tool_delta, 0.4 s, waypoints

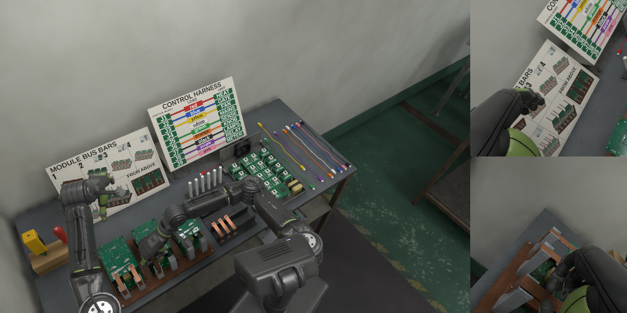R -241 1236 495, -9 99 -7, -78 -11 -62, 3, tips 18 33 107, 19 58 108, 7 44 66, -10 42 59, -21 41 53. L -360 958 581, 1 100 0, 8 0 -100, 96, tips 15 22 118, 21 -115 119, 4 -115 120, -13 -116 116, -28 -113 96. Base. Camera 1339, 4 78 63, 100 -5 0

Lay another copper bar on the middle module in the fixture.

R498499506500500500499t500500500i500500499m500500500r500499499l500500500 L500500500500500500500m500500501r500500500l500500500 B500500500
